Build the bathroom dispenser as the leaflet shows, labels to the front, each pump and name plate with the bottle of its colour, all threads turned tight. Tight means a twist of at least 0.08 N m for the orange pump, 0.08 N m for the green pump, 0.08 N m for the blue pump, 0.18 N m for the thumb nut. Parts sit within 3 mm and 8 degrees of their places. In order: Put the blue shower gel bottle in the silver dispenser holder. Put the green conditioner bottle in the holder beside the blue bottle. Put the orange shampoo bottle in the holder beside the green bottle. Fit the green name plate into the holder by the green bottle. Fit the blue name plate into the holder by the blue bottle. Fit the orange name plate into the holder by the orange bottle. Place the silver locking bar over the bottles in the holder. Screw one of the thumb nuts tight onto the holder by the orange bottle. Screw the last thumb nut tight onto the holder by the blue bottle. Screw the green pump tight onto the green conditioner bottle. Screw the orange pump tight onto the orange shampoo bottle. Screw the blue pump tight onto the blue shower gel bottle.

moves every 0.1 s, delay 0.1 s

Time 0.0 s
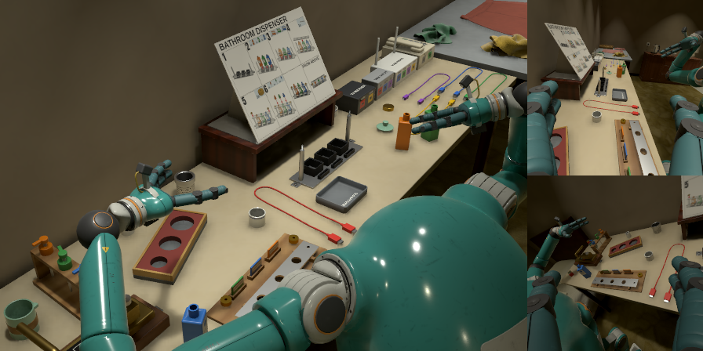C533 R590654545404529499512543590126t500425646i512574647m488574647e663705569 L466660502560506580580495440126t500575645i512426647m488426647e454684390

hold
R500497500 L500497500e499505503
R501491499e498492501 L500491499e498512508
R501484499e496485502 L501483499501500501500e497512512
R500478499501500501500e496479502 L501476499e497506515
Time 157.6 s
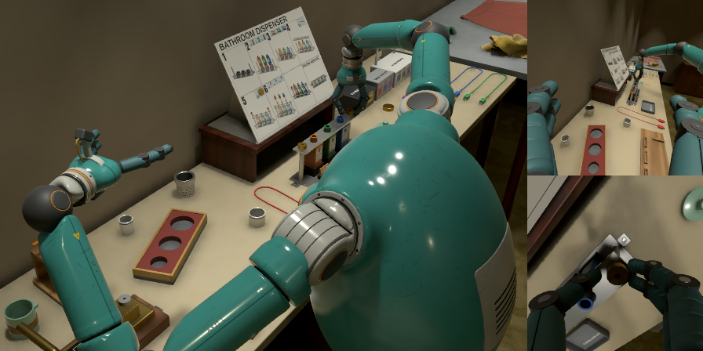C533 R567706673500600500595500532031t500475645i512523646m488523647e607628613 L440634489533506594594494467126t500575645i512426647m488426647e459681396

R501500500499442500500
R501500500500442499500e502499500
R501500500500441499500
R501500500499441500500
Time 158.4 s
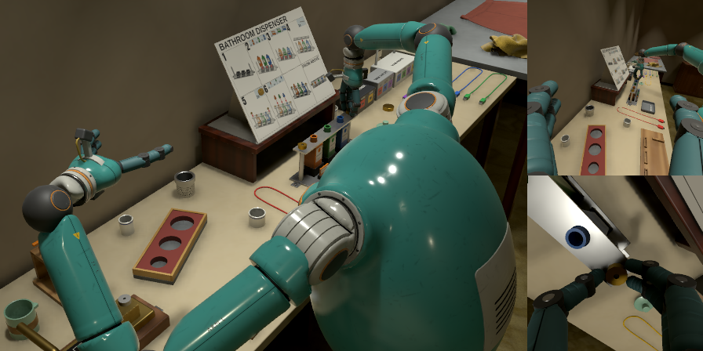C533 R568706673500600500476500597024t500479645i512520646m488521647e609629612 L440634489533506594594494467126t500575645i512426647m488426647e459681396

Rt500505498i500497499m500497499
Rt500516494i500490496m500490497
Rt500525488i500483492m500483493
Rt500526486i500481491m500481492
R500499500500513500500t500520491i500485494m500485494
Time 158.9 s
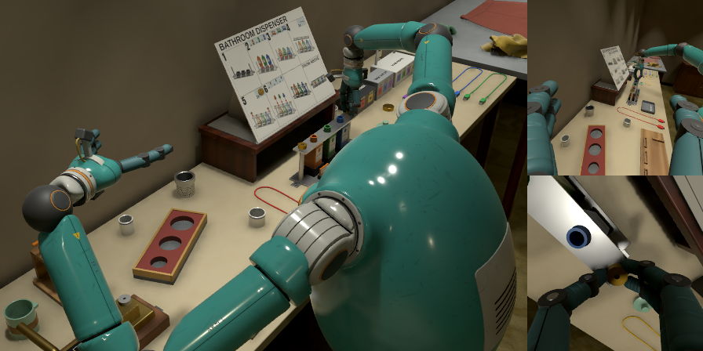C533 R568706673500600500474500597015t500484645i512515646m488517646e609629612 L440634489533506594594494467126t500575645i512426647m488426647e459681396

R499499501500536500500t500517492i500487495m500487495
R499499501501552500500e497496501
R499499500501558501500t500518492
R499499501501559501500t500517492
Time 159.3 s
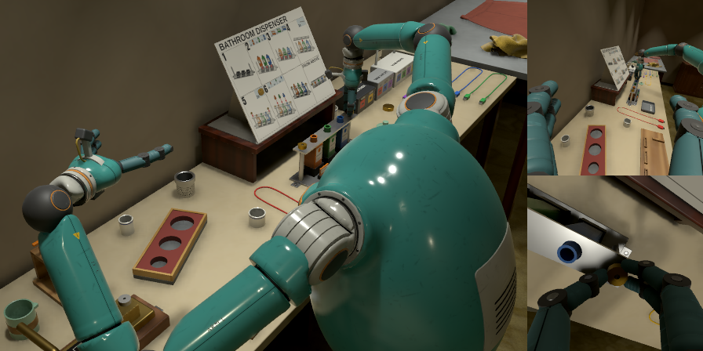C533 R568706673500600500520500598015t500484645i512515646m488517646e608629613 L440633489533506594594495467126t500575645i512426647m488426647e459681396

R499499501501558501500
R499499501501558500500
R500499501501559500500
R500499501501559501500t500518492i500486495m500486495e497496500 Le499500500
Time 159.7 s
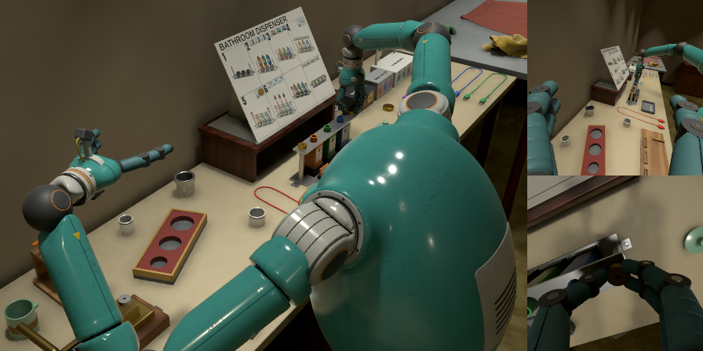C533 R567706673500600500588500548015t500484645i512515646m488517646e608629613 L440633489533506594594495467126t500575645i512426647m488426647e459681396

R500499500501558501500
R500499500501558501500
R500499500501558501500t500517493i500487495m500487496
R500499500500558501500t500519491i500485493m500485494
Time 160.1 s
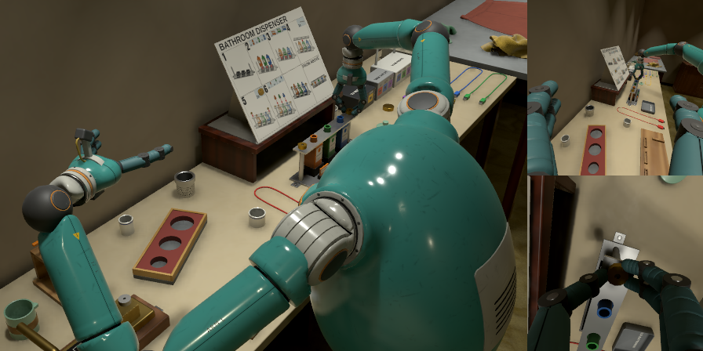C533 R567706674500600500593500463015t500484645i512515646m488517646e607628613 L440633490533506594594494467126t500575645i512426647m488426647e459681396

R500499500500559500500t500517492i500487494m500488495
R500499500501559500500t500519491i500485494m500486495e498496500
R500499500501558501500t500522489i500483493m500484494
R500499499501558501500t500521490i500484493m500485494
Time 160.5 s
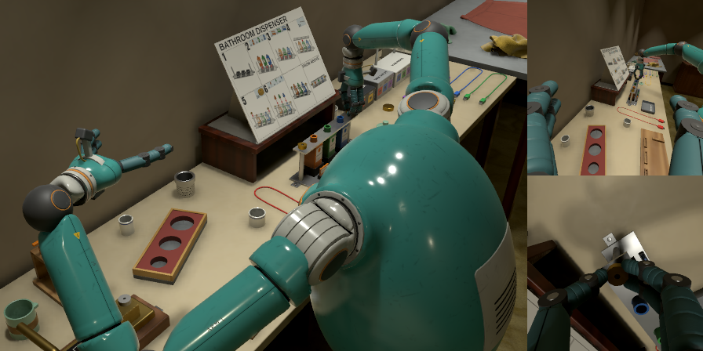C533 R568706674500600500531500405015t500484645i512515646m488517646e606627613 L440633490533506594594495467126t500575645i512426647m488426647e459681396

R500499499501558500500t500518492i500486494m500487495
R500499499501558500500t500521490i500484493m500485494
R500499499501558501500t500523488i500482492m500483493e498496499 Le499500500
R500499499501559501500t500524488
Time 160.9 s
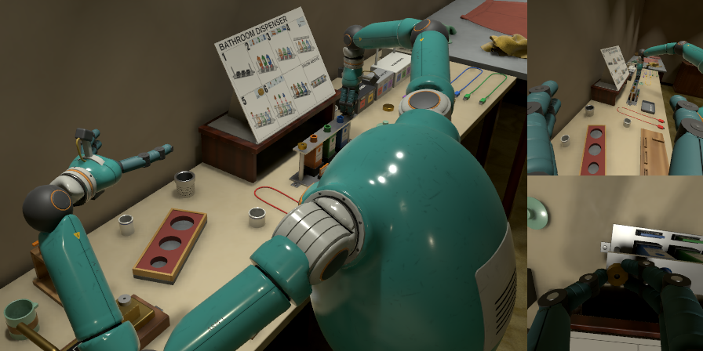C533 R568706674500600500447500415014t500484645i512515646m488516646e606627613 L440634490533506594594494467126t500575645i512426647m488426647e460681396

R499499499501559501500t500522489i500483493m500484494
R499499499501558501500t500523489
R499499499501558501500t500524488i500482492m500483493
R499499499501559500500
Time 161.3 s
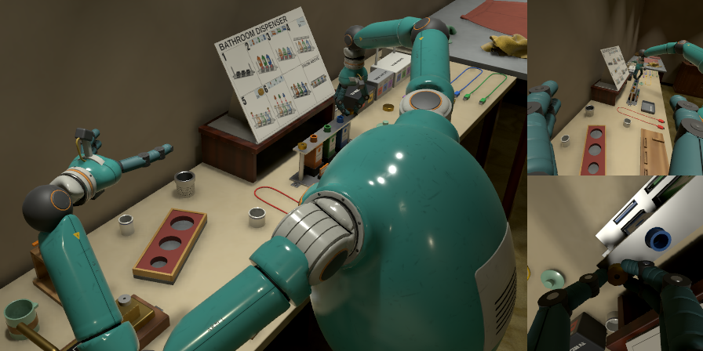C533 R568706673500600500401500487014t500484645i512515646m488516646e606625612 L440633489533506594594495467126t500575645i512426647m488426647e459681396

R499499500501559500500e496496500 Le500500499
R499499500500545501500
R499499500500522501500
hold
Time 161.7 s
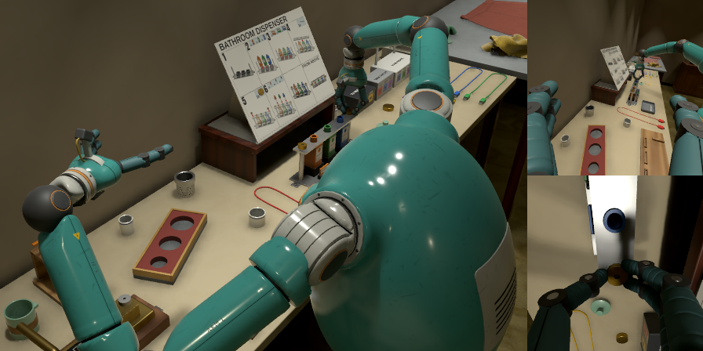C533 R568706673500600500421500562014t500484645i512514646m488516646e605624612 L440634489533506594594494467126t500575645i512426647m488426647e459681396

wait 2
Rt500513495i500491497m500491497
Rt500501500i500499500m500499500
Rt500499500i500501500m500501500
Rt500498500i500503500m500503500
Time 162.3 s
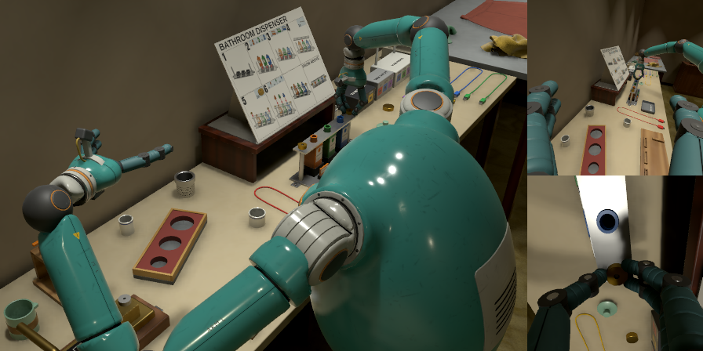C533 R568706673500600500425500566017t500482646i512515646m488517646e605624612 L440633489533506594594495467126t500575645i512426647m488426647e459681396

Rt500497499i500504499m500504499
Rt500495499i500506500m500506500
Rt500495500m500504501
Ri500504501m500502501
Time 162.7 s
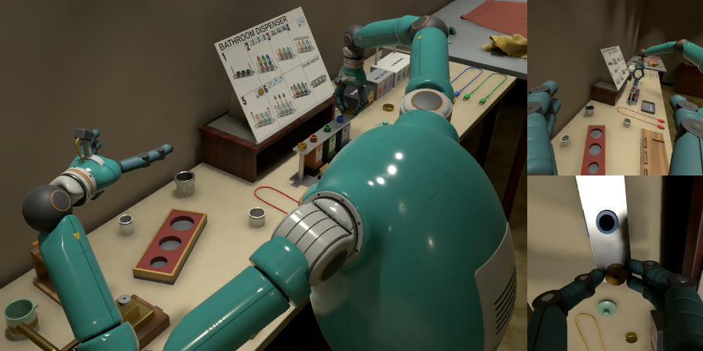C533 R568706673500600500425500566026t500478645i512520646m488522646e605624612 L440634489533506594594494467126t500575645i512426647m488426647e459681396

R501500500500488499500
R501500501500466499500
R500500501499450500500
R500500501499445500500i500501500
